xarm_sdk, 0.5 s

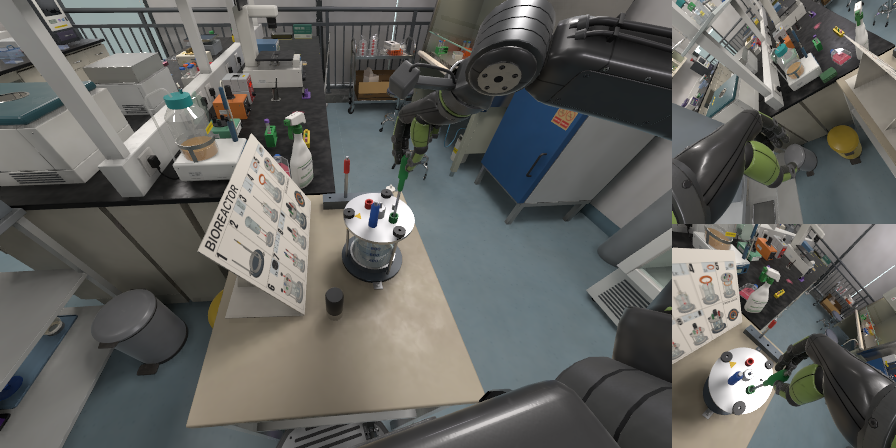R 454 -252 335, 3 0 -100, 100 -1 3, 11, tips 14 34 124, 24 60 125, 6 60 125, -10 43 56, -22 41 51. L 424 386 425, 0 1 -100, -100 0 0, 32, tips 15 -23 124, 21 -71 125, 4 -70 125, -12 -71 121, -27 -72 109. Base. Head -15 46. Camera 100 -20 581, 67 -18 -72, -26 -97 0
right.set_servo_cartesian([453.9, -251.5, 334.9, 178.3, -0.1, 89.5])
right.set_gripper_position(100)
right.move_thumb(13.8, 33.7, 123.8)
right.move_index(23.8, 59.5, 124.6)
right.move_middle(5.8, 60.3, 125.3)
right.move_ring(-9.7, 43.2, 55.7)
right.move_little(-22.0, 41.4, 51.0)
left.set_servo_cartesian([423.9, 386.5, 425.1, -180.0, 0.7, -90.1])
left.set_gripper_position(283)
left.move_thumb(14.9, -23.3, 124.1)
left.move_index(20.7, -70.5, 125.5)
left.move_middle(4.0, -70.0, 125.0)
left.move_ring(-12.2, -70.7, 121.1)
left.move_little(-27.3, -72.5, 108.9)
base.move(0.0, 0.0, 0.0)
head.move(-14.9, 46.0)

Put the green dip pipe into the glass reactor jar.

right.set_servo_cartesian([454.1, -252.7, 281.7, 178.1, -0.8, 89.5])
right.set_gripper_position(0)
right.move_thumb(14.1, 44.3, 120.8)
right.move_index(23.2, 56.9, 123.7)
right.move_middle(5.6, 53.1, 122.4)
right.move_ring(-9.8, 43.4, 55.6)
right.move_little(-21.3, 40.6, 51.7)
left.set_servo_cartesian([424.0, 386.2, 425.1, -180.0, 0.7, -90.1])
left.set_gripper_position(284)
left.move_thumb(15.5, -23.7, 124.0)
left.move_little(-27.3, -72.6, 108.9)
base.move(0.0, 0.1, 0.0)
head.move(-14.7, 46.0)
